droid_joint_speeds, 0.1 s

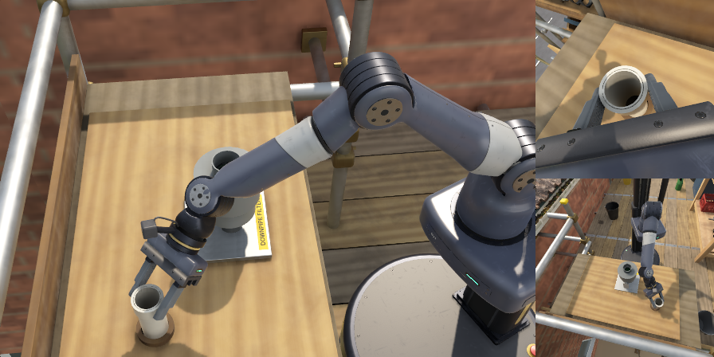R joints 20 60 61 61 32 96, 759 -146 119, 72 23 -66, 30 -95 0, 57. Torso joints 486. Base. Camera 854 437 1098, -33 -56 -76, -86 50 0

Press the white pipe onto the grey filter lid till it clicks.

[0.08, -0.41, 0.19, -0.27, 0.15, 0.31, 0.57, 0.001, 0.000, 0.000, 0.00]
